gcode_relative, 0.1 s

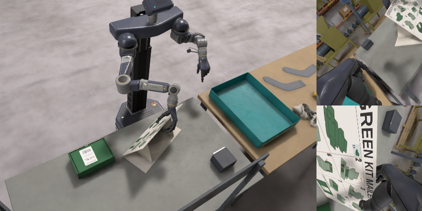R 614 -250 244, 5 -79 -61, 72 45 -53, 62, tips 15 8 125, 21 85 125, 4 85 125, -12 86 122, -28 88 109. L 363 241 222, 13 -4 -99, -93 34 -14, 61, tips 15 5 125, 15 -99 125, 6 -44 75, -10 -40 66, -22 -39 59. Base. Camera 1292 -846 1528, -50 39 -77, 53 85 9

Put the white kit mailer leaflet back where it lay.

T1 G91 G1 X4.0 Y1.1 Z9.1
T2 G91 G1 X0.0 Y0.0 Z0.0 A0.0 B0.0 C0.0 S60.5
